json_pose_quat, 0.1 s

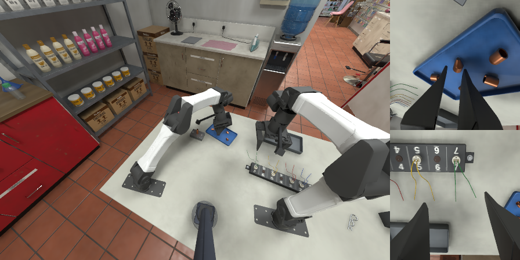R 281 -216 153, -2 0 -100, -1 100 0, 75. L 435 -2 30, -16 -41 -90, 98 8 -21, 21. Camera -85 18 642, 63 15 -76, 23 -97 0
{"right": {"position": [0.281, -0.216, 0.153], "rotation": [0.009, 0.005, -1.000, -0.002], "gripper": 0.075}, "left": {"position": [0.435, -0.002, 0.030], "rotation": [0.078, 0.645, 0.730, -0.210], "gripper": 0.021}}

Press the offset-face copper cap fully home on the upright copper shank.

{"right": {"position": [0.280, -0.216, 0.153]}, "left": {"position": [0.435, -0.002, 0.025], "rotation": [0.090, 0.645, 0.728, -0.213]}}
